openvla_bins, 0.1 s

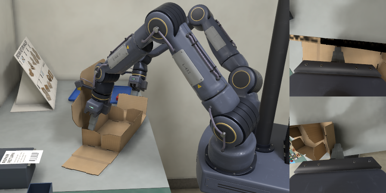R -53 36 1505, -19 97 -12, 27 17 95, 0. L -194 110 1227, -30 86 42, 32 -33 89, 0. Base. Camera 632, 4 -93 -36

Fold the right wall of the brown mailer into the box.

126 122 118 135 129 126 0 128 128 128 128 128 128 1 128 128 128
